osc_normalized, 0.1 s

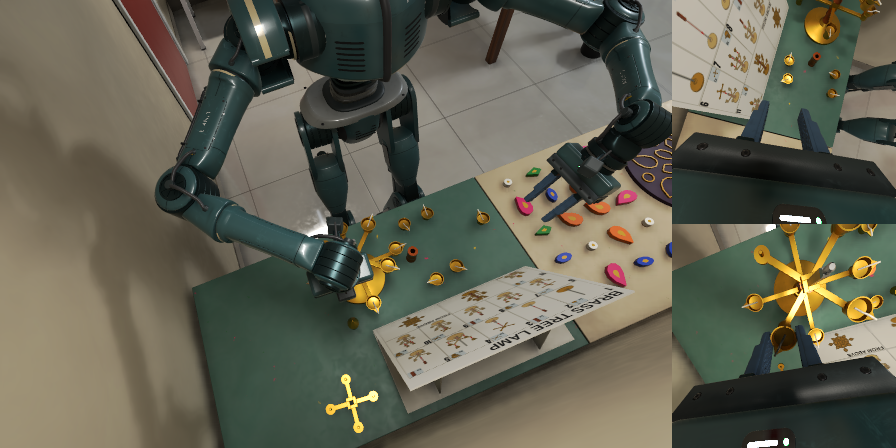R 462 -234 199, -19 2 -98, 7 100 0, 32. L 486 189 245, 4 -54 -84, -100 -7 0, 41. Base. Camera 691 -263 913, -45 8 -89, 36 93 -9

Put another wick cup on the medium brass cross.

[-0.006, 0.003, -0.010, 0.000, 0.000, -0.007, 1.00, 0.000, 0.000, 0.000, 0.000, 0.000, 0.000, 0.25, 0.000, 0.000, 0.000]
